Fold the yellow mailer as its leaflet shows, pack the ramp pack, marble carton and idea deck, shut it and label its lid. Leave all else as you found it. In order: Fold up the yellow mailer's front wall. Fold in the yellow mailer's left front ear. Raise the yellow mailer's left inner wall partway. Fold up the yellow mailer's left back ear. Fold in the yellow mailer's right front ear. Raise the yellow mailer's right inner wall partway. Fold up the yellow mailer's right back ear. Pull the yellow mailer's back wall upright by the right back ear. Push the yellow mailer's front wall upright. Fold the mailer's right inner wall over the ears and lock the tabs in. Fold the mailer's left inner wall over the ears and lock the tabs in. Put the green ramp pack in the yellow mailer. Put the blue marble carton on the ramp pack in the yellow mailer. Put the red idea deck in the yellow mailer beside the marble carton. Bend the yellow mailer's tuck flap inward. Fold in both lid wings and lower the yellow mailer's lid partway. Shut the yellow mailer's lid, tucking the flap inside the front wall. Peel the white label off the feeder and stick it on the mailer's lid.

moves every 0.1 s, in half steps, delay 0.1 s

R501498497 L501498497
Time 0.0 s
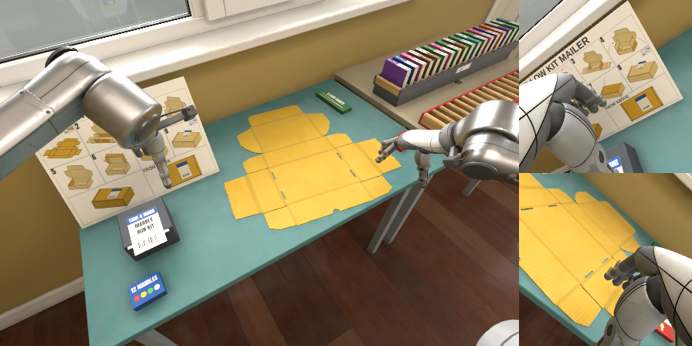C548 R583638369500600500445500583104t509490633i525612635m507613635r489613631e658595283 L439606355500600500555500417104t509510633i525388635m506387635r489387631e401558263

R501494497 L501494497
R499484498e499486503 L501484497e502490503
R499472498e498470504 L498472497e501476502
R498458497e499460503 L498460497e501464502
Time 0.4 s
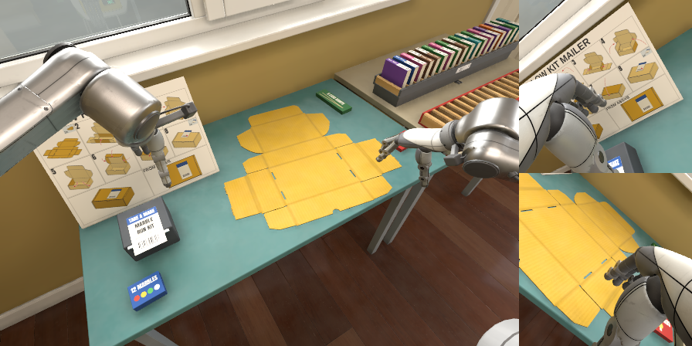C548 R583637369500600500445500583104t509490633i525612635m507613635r489613631e658594283 L439604355500600500555500417104t509510633i525388635m506387635r489387631e401557263

R499448496e499458503 L501450497e504458502
R501448497e498456504 L501448497e504456502
R501452497e498456504 L501452497e502458503
R499454498e498454504 L499456498e502460503
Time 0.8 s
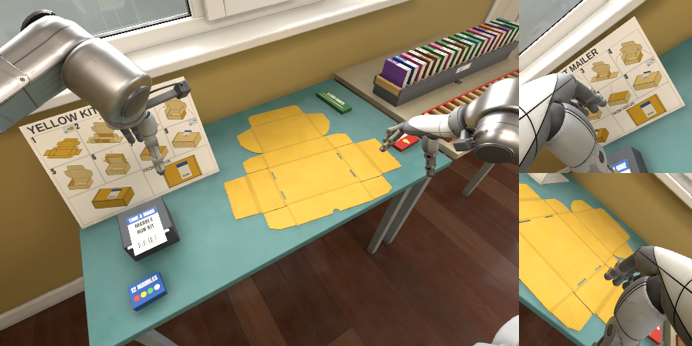C548 R584627369500600500445500583104t509490633i525612635m507613635r489613631e658585283 L439594355500600500555500417104t509510633i525388635m506387635r489387631e402548263

R499456498e498456504 L499458498e502460503
R499456498e499456503 L499456496e501460502
R501458497e499456503 L499458496e501460502
R499458496e499456503 L501458497e502462503
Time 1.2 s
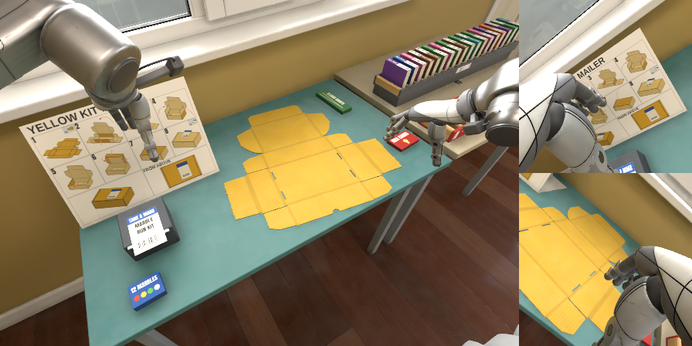C548 R583618369500600500445500583104t509490633i525612635m507613635r489613631e658576283 L439585355500600500555500417104t509510633i525388635m506387635r489387631e401539263

R498458497e499458503 L501458497e502462503
R499456498e498458504 L501458497e502462503
R501456497e499458503 L498456497e501460502
R501456497e499456503 L498456497e502460503
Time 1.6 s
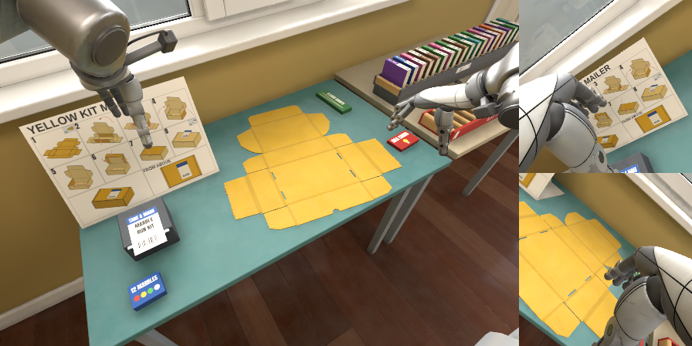C548 R583609369500600500445500583104t509490633i525612635m507613635r489613631e658568283 L439577355500600500555500417104t509510633i525388635m506387635r489387631e401530263

R501456497e499456503 L499456496e502460503
R499456498e498456504 L501458497e502460503
R498464497e499456503 L501464497e501464504
R498476497e499464503 L499476498e501474504
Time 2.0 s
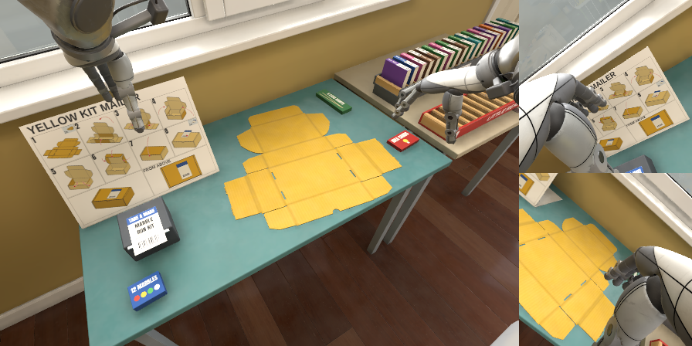C548 R583600369500600500445500583104t509490633i525612635m507613635r489613631e658559283 L439568355500600500555500417104t509510633i525388635m506387635r489387631e401521262

R501488497
hold
hold
L499496496
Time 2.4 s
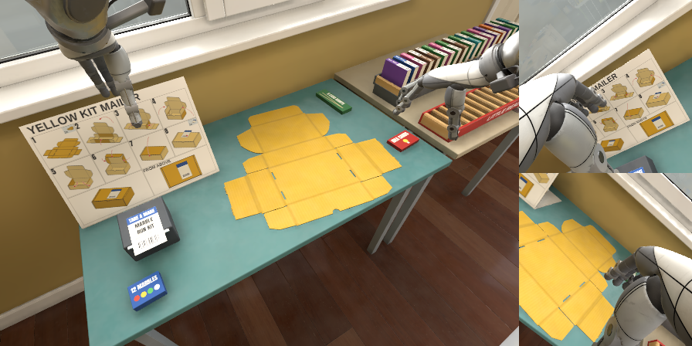C548 R583599369500600500445500583104t509490633i525612635m507613635r489613631e658555283 L439566355500600500555500417104t509510633i525388635m506387635r489387631e401518263

hold
hold
L505500497501500497500
L513504498503498491500
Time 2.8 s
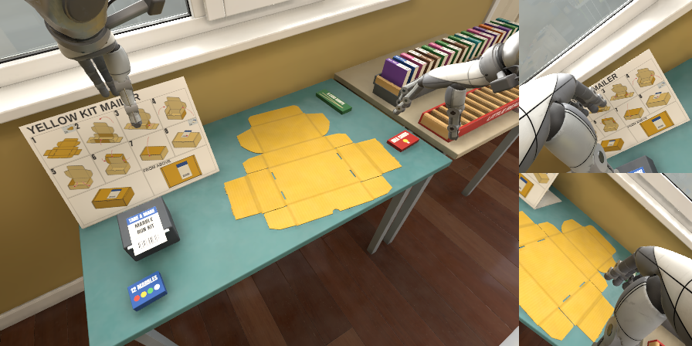C548 R583599369500600500445500583104t509490633i525612635m507613635r489613631e658555283 L439566355500600500555500417104t509510633i525388635m506387635r489387631e401518263

L526508499506496481500e497506499
L540512499509494470500e493508497
L554514497509492460500e491512497
L566514494509488450500e488518496
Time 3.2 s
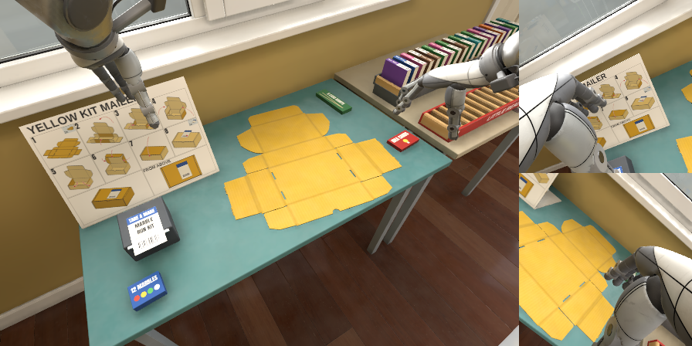C548 R584599369500600500445500583104t509490633i525612635m507613635r489613631e658555283 L447568355516599504557494418104t509510633i525388635m506387635r489387631e400519262

L576510491509484438500e483524492
L585502490505480426500e482524491
L592492486502474414500e479530490
L592480483496466406500e478532489
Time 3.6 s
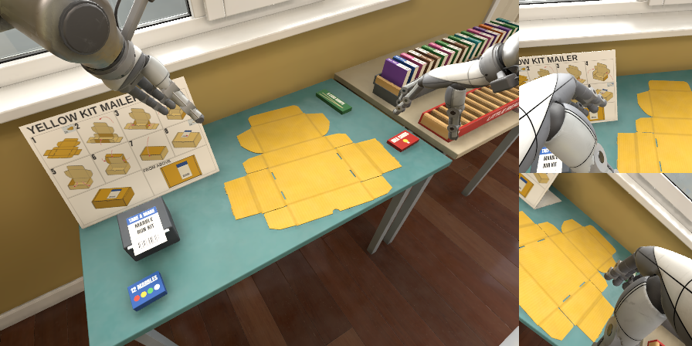C548 R583599369500600500445500583104t509490633i525612635m507613635r489613631e658555283 L465570355557581514560471425104t509510633i525388635m506387635r489387631e397523261

L585466483488460397500e477534487
L574454484478456387500e474538484
L554442487470450378500e472540480
L529438492461446372500e474540479
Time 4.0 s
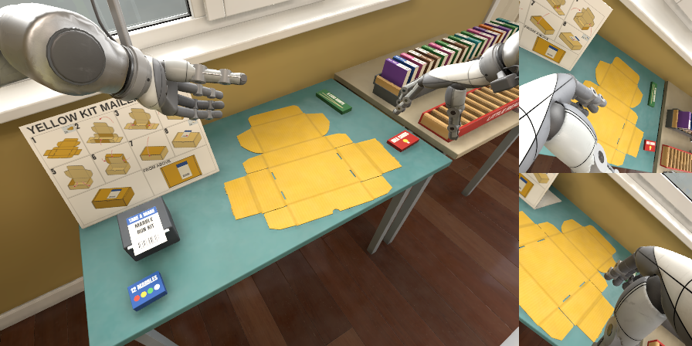C548 R584599369500600500445500583104t509490633i525612635m507613635r489613631e658555283 L484560353592524532539424447104t509510633i525388635m506387635r489387631e392528258

L503438501451444368500e474546479
L485456503446446367500e475556481
L481488501448450371500
L480518492452456376500
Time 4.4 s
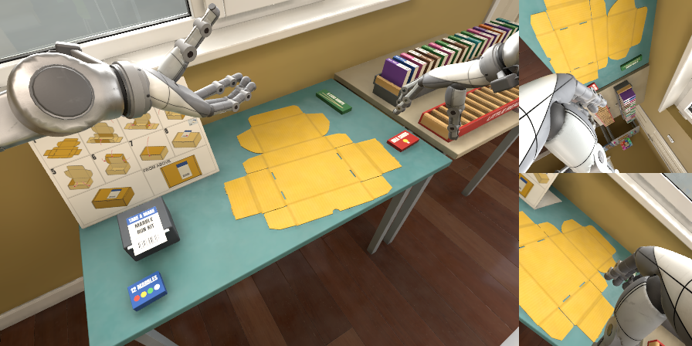C548 R583599369500600500445500583104t509490633i525612635m507613635r489613631e658555283 L484547355563464569468407482104t509510633i525388635m506387635r489387631e387536253

L475532485452460376500e489600495
L465542478452460373500e490588490
Re499500503 L458552470453462375500e494582487
L452564465454464376500e497584485
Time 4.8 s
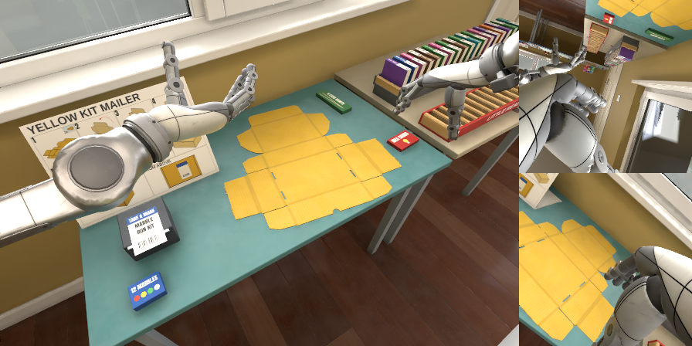C548 R583599369500600500445500583104t509490633i525612635m507613635r489613631e658555283 L477553354509461592413452488104t509510633i525388635m506387635r489387631e384552251

L449566460459462380500e502584484
L446578452464460384500e503582483
L448578448469460390500e505572482
L452578443473460397500e506568481
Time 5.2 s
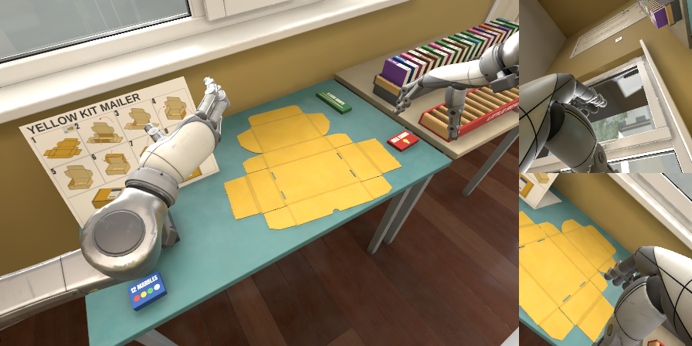C548 R583599369500600500445500583104t509490633i525612635m507613635r489613631e658555283 L463571345463511592415536462104t509510633i525388635m506387635r489387631e384568247

L454576437476460405500e504562478
L459570436481460416500e508558480
L463564435485460425500e510552483
L469560437488460436500e510546486
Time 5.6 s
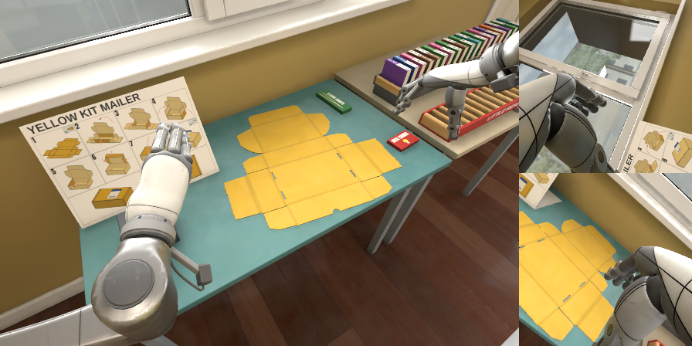C548 R583598369500600500445500583104t509490633i525612635m507613635r489613631e658555283 L453589332461551576467569436104t509510633i525388635m506387635r489387631e384581242

L472552441489464445500e511540488
L477542448493468454500e509534489
L480534453495472465500e508528490
L486526461496476473500e507520495
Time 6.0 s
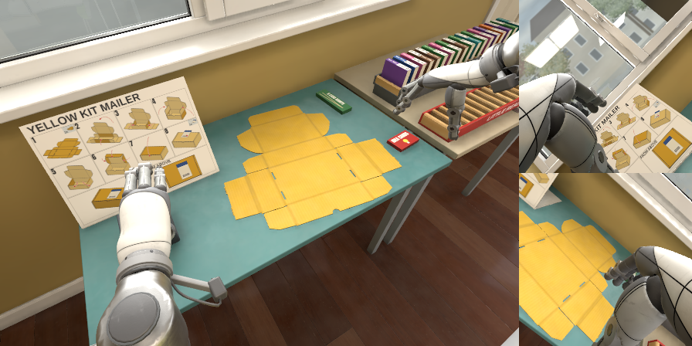C548 R584599369500600500445500583104t509490633i525612635m507613635r489613631e658555283 L448600321468570564511569429104t509510633i525388635m506387635r489387631e386589238

L490518471496482481500e505516497
L492510481498490489500e505510497
L496504491e504504499
L499500496499498498500e502500503
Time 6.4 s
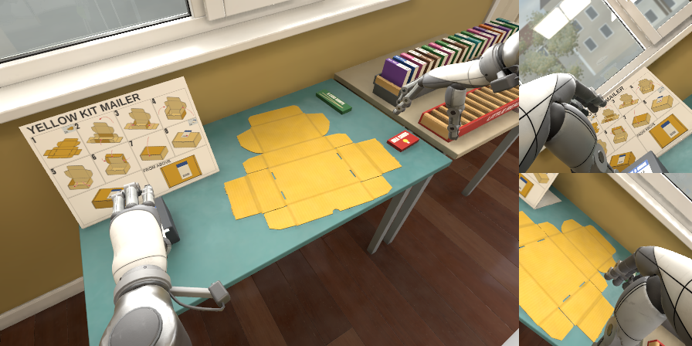C548 R584599369500600500445500583104t509490633i525612635m507613635r489613631e658555283 L446604315470575559527566430104t509510633i525388635m506387635r489387631e387593237

hold
L501498497500500500500
hold
hold
R499500498
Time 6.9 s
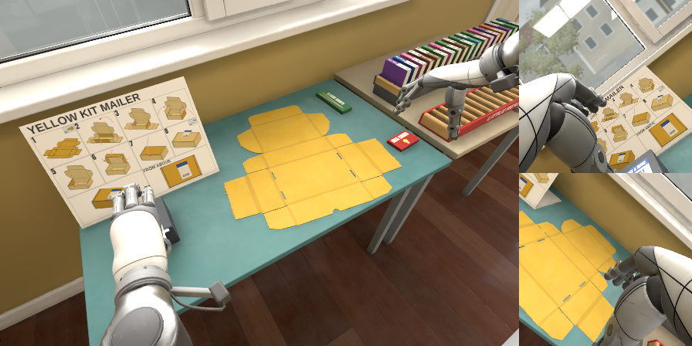C548 R583599369500600500445500583104t509490633i525612635m507613635r489613631e658555283 L447604315470576558527565429104t509510633i525388635m506387635r489387631e387593237

R501502502501500502500e500514500
R501504504e499526503
R502508506502498503500e496538505
R498512508502498503500e496544505
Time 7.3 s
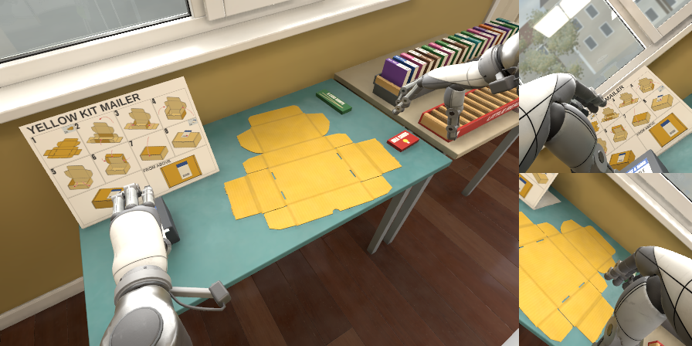C548 R584600370499600500444499583104t509490633i525612635m507613635r489613631e658557283 L447604315470576558527565429104t509510633i525388635m506387635r489387631e387593237

R493514512503498505500e493554507
R488520511503496505500e487562513
R480524514505494507500e481570518
R470528516503492508500e475578524
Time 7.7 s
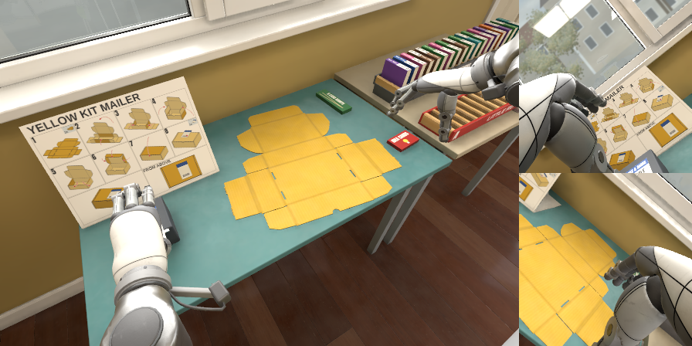C548 R582604373496600502442496582104t509490633i525612635m507613635r489613631e656568285 L447604315470576558527565429104t509510633i525388635m506387635r489387631e387593237

R457530519503488508500e465584534
R441530521504486509500e455588540
R423530521504482509500e444588550
R404530519504478509500e431590559
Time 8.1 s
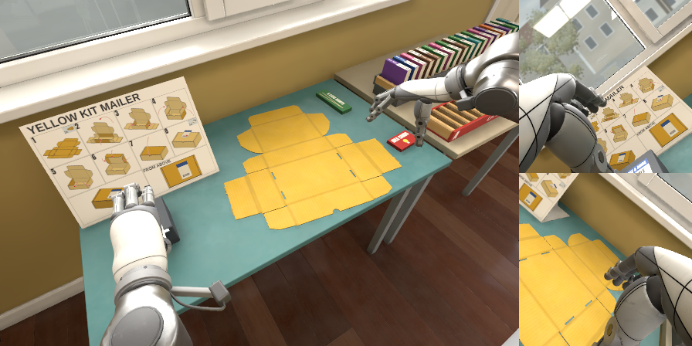C548 R571611377489599503436490576104t509490633i525612635m507613635r489613631e649585291 L447604315470575558527565429104t509510633i525388635m506387635r489387631e387593237

R387524519504476509500e420584567
R369518514504472509500e407576573
R353514508504466509500e396566578
R336510498503460508500e387554582
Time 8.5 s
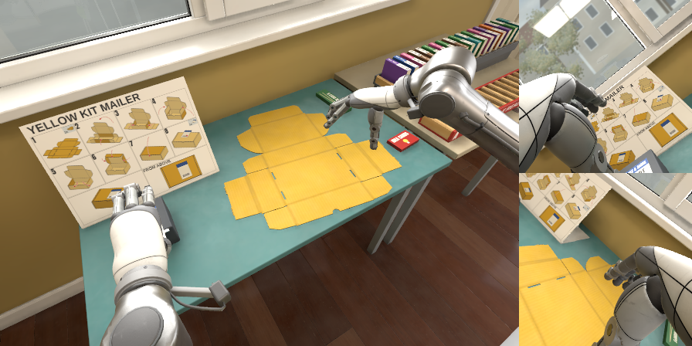C548 R546616381483598502423485562104t509490633i525612635m507613635r489613631e633603305 L446604315470575558527565429104t509510633i525388635m506387635r489387631e387593237

R325504489503456508500e379538585
R317496477503454505500e373524584
R317490465505452504500e370510579
R322486452508450502500
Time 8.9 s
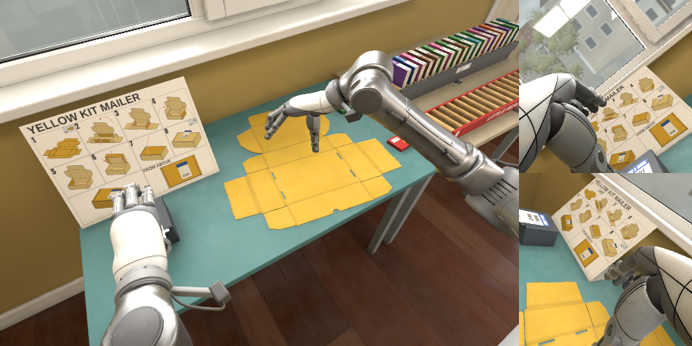C548 R509617379479598497408481534104t509490633i525612635m507613635r489613631e608611322 L446604315470576558527565429104t509510633i525388635m506387635r489387631e387593237

R331480444509450499500
R342476436511452498500
R357472433512454497500e383466553
R372472433514456495500e392458544
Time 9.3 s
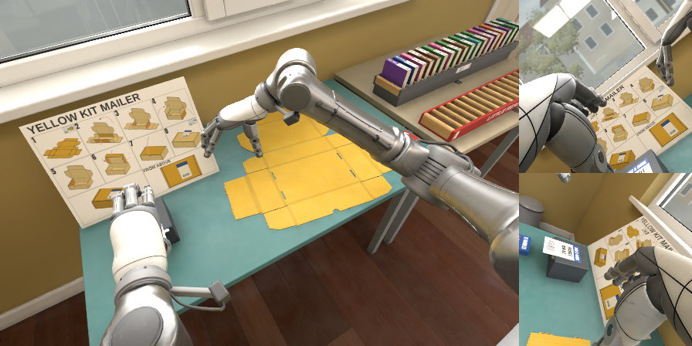C548 R474613367483598497402483498104t509490633i525612635m507613635r489613631e581608337 L446604315470575558527565429104t509510633i525388635m506387635r489387631e387593237

R390472435515460494500e399454537
R407474438515464494500e410456528
R423478444514468495500e421458520
R437480451512474497500e432462515
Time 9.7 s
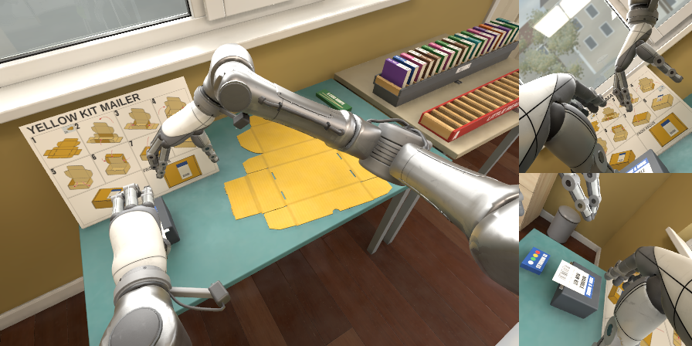C548 R452608354488599504406490468104t509490633i525612635m507613635r489613631e560598345 L446604315470575558527565429104t509510633i525388635m506387635r489387631e387593237

R450484459511478495500e445466511
R463488467509482496500e454472507
R475490478506488498500e469480504
R485494486504494499500
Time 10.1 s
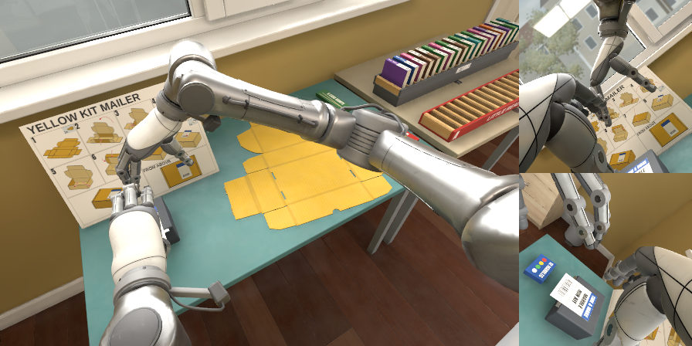C548 R442606347491599510412496453104t509490633i525612635m507613635r489613631e548591348 L446604315470575558527565429104t509510633i525388635m506387635r489387631e387593237

R494496492
hold
hold
hold
hold
